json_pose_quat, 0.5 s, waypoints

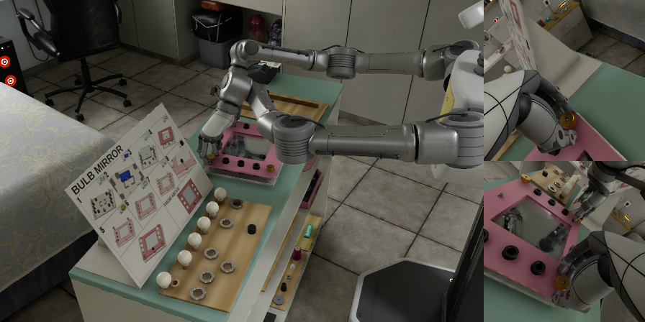R 782 -83 879, 0 0 -100, 3 100 0, 28, tips 15 29 135, 26 73 136, 6 72 135, -11 46 61. L 770 148 878, 0 0 -100, -27 -96 0, 27, tips 15 -28 134, 25 -72 135, 6 -72 135, -12 -46 60. Base. Camera 243 1255 1740, 29 -76 -59, -93 -36 -1
{"right": {"position": [0.782, -0.083, 0.879], "rotation": [0.002, 0.016, 1.000, -0.001], "gripper": 0.028, "thumb": [0.015, 0.029, 0.135], "index": [0.026, 0.073, 0.136], "middle": [0.006, 0.072, 0.135], "ring": [-0.011, 0.046, 0.061]}, "left": {"position": [0.770, 0.148, 0.878], "rotation": [0.002, 0.990, -0.139, 0.000], "gripper": 0.027, "thumb": [0.015, -0.028, 0.134], "index": [0.025, -0.072, 0.135], "middle": [0.006, -0.072, 0.135], "ring": [-0.012, -0.046, 0.060]}, "base": [0.000, 0.000, 0.000]}

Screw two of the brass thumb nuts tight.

{"right": {"position": [0.782, -0.082, 0.880], "rotation": [0.001, -0.057, 0.998, -0.001], "thumb": [0.014, 0.029, 0.135], "index": [0.026, 0.074, 0.135], "middle": [0.007, 0.071, 0.135]}, "left": {"position": [0.770, 0.147, 0.880], "rotation": [-0.001, 0.998, -0.059, 0.002], "thumb": [0.015, -0.029, 0.134], "index": [0.025, -0.071, 0.135]}}
